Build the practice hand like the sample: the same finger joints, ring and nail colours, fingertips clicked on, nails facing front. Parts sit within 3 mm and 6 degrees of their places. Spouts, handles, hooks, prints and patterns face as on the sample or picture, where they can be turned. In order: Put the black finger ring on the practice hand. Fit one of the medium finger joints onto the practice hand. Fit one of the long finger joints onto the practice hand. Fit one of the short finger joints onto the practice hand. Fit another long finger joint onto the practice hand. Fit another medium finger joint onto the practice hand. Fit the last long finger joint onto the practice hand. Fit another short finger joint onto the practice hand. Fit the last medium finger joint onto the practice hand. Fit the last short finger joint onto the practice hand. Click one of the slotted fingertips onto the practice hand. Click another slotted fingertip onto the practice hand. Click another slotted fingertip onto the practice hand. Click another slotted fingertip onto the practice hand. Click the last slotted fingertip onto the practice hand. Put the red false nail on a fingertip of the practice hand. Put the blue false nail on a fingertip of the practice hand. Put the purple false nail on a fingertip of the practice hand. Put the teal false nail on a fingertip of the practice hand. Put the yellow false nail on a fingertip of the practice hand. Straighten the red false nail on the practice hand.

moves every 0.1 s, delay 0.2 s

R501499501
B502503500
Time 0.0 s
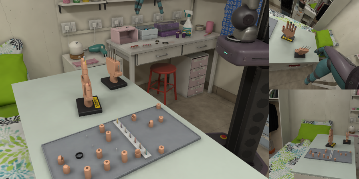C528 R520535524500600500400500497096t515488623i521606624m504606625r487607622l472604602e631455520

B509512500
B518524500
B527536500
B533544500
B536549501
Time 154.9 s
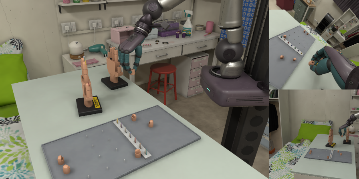C528 R497575451501600499420500440008t515533624i521560626m504553625r487551622l472553609e594483484

R472479576501503500500
R472481576501503500500
R472483576501503500500
R472485577500503500500
R472487577500503501500t502508498
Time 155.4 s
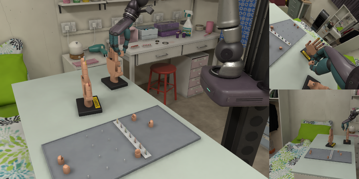C528 R485567482501600500418501443008t515533624i521560626m504553625r487551622l472553609e587485490

R472491577500503501500
R472495577500503500500
R474501572500503500500
R477509562
R484515545
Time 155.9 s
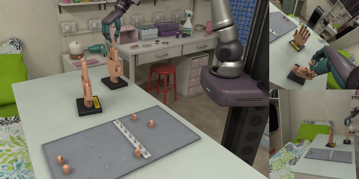C528 R473564513501600499416500446008t515533624i521560626m504553625r487551622l472553609e575491503

R491519527m499500500
R497516512
R500510504
Rm501499499
Rt501505499i500494499m501500500
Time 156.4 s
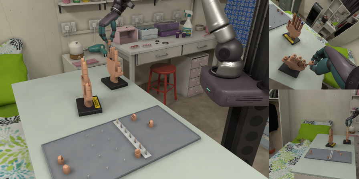C528 R469570525501600499415500447008t515533624i521561626m503553625r487551622l472553609e569497509

hold
Rt502506498i500493498
Rt502508497
Ri499492497m500499499
R501499499t502508498
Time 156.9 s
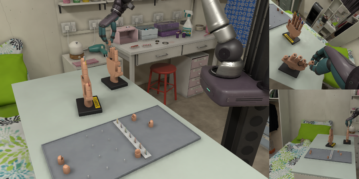C528 R469571525501600499415500447008t515533624i521560626m504553625r487551622l472553609e569497510

R501499498
hold
hold
hold
hold
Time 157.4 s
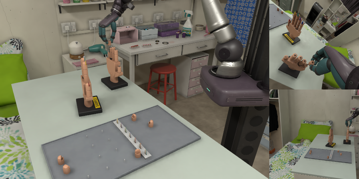C528 R469570524501600499415500447008t515533624i521560626m504552624r487551622l472553609e569497510

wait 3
R501502500497501500500
R501505501493501499500
R501509501
R501512501
R501517500
R501520499m500501501
R501519500
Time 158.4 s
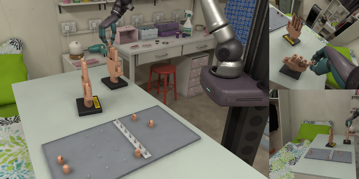C528 R469574525501600493415498448008t515533624i521560626m504552624r487551622l472553609e567499512

R501515500
R501509500
hold
R501501499
Rm500499499
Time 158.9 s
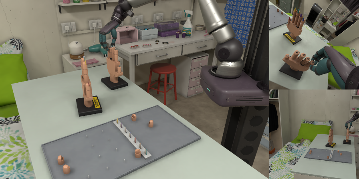C528 R469580525501600493415498448008t515533624i521560626m504553625r487551622l472553609e566500514

Rt502510497i500491497
Rt502511497
Rt502512497
Ri499490497
Rt502511497
hold
